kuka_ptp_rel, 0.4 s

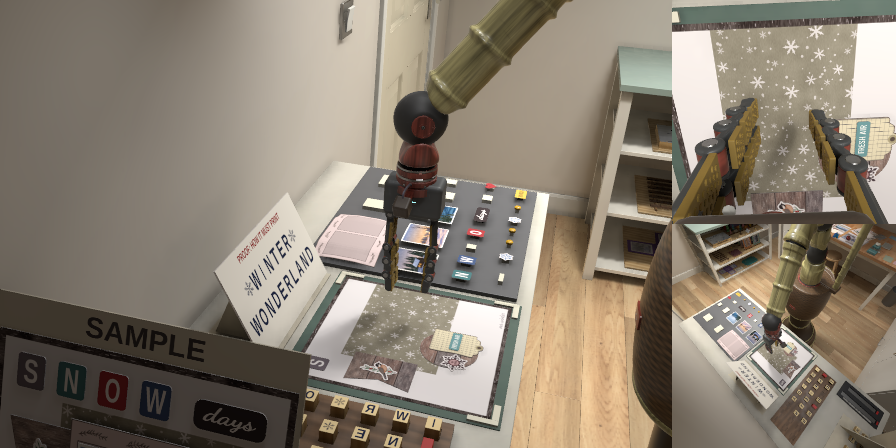R joints -17 23 33 85 0 39 107, 593 172 79, -2 0 -100, -100 1 2, 45. Torso joints 231. Base. Camera 415 1258 729, 24 -86 -45, -96 -29 4

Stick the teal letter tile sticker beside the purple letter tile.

PTP_REL {A1 7.21, A2 -7.17, A3 3.50, A4 8.77, A5 -0.13, A6 -5.71, A7 -7.13}
